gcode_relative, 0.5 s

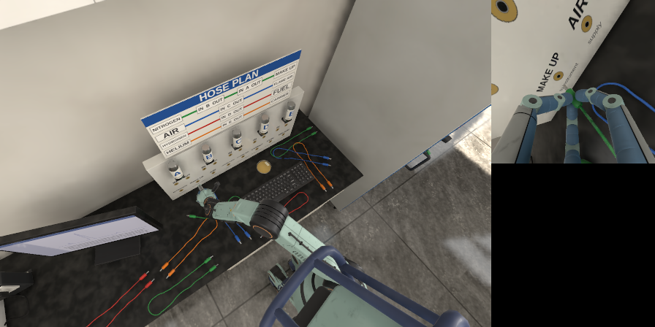R 651 267 71, 76 0 -65, -65 -1 -76, 8, tips 0 -9 142, 13 5 144, -12 5 144. Base. Camera 166 309 1216, 39 -26 -89, -54 -84 1

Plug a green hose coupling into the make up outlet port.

G91 G1 X19.4 Y-4.6 Z2.5 A0.0 B-1.6 C0.0 S0.0
M100 (thumb) 0.0 3.8 -1.8
M100 (index) -0.2 -5.8 -2.0
M100 (middle) 0.8 -4.9 -2.0
